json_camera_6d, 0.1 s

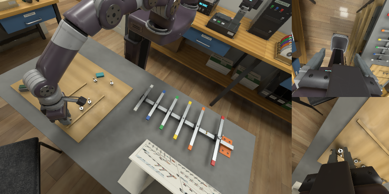R -326 90 563, -15 57 81, -29 -81 52, 23. L 427 -359 663, -16 56 81, -55 64 -54, 94. Base. Camera 593, 16 -56 -81
{"right": {"position": [-0.326, 0.090, 0.563], "rotation": [-0.946, 0.153, -0.285, -0.286, -0.807, 0.516], "gripper": 0.023}, "left": {"position": [0.427, -0.359, 0.663], "rotation": [0.823, 0.530, -0.205, -0.546, 0.638, -0.542], "gripper": 0.094}, "base": [0.000, 0.000, 0.000]}

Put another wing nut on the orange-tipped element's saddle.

{"right": {"position": [-0.326, 0.090, 0.564], "rotation": [-0.946, 0.153, -0.286, -0.287, -0.807, 0.517], "gripper": 0.023}, "left": {"position": [0.428, -0.360, 0.664], "rotation": [0.823, 0.530, -0.205, -0.546, 0.638, -0.543], "gripper": 0.094}, "base": [0.000, 0.000, 0.000]}
